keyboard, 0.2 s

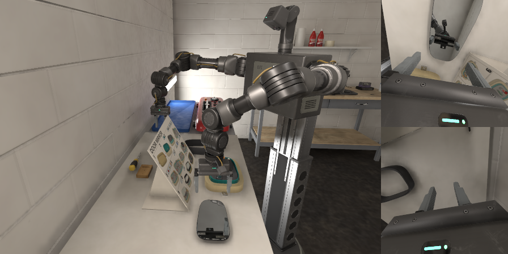R -180 477 1294, 0 100 0, -99 0 14, 44. L 86 524 718, 0 100 0, -100 0 1, 110. Base. Camera 625, 0 35 94, 100 0 0

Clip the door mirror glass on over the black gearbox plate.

L> d2 f29 s6 e2
